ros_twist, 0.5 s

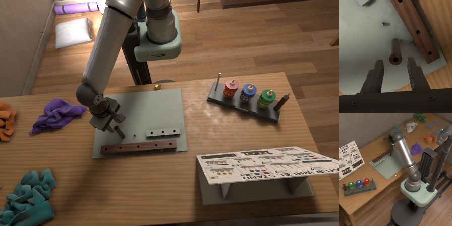R -170 -520 137, 1 0 -100, -46 -89 0, 36. Base. Camera 78 -856 833, -3 47 -88, 100 -6 -6

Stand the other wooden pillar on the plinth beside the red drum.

twist: {linear: {x: -0.001, y: 0.000, z: -0.020}, angular: {x: 0.00, y: 0.00, z: 0.00}}
gripper: {position: 0.036}
cmd_vel: {linear: {x: 0.000, y: 0.000}, angular: {z: 0.000}}
